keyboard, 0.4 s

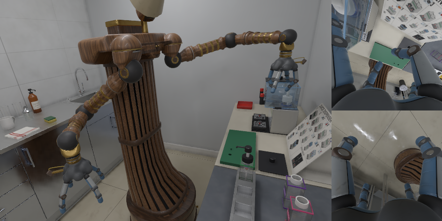R -449 638 675, 0 100 0, 49 0 87, 195, tips 0 -110 179, 109 0 179, 0 109 179, -109 0 179. L 661 322 1061, 0 100 0, 70 0 -71, 44, tips 0 31 179, 141 0 162, 0 -32 179, -146 0 158. Base. Camera 695, -3 36 93, 100 9 0

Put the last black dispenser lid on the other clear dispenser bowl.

L> a49 f16 s82 q10 x1 index 4 0 -3
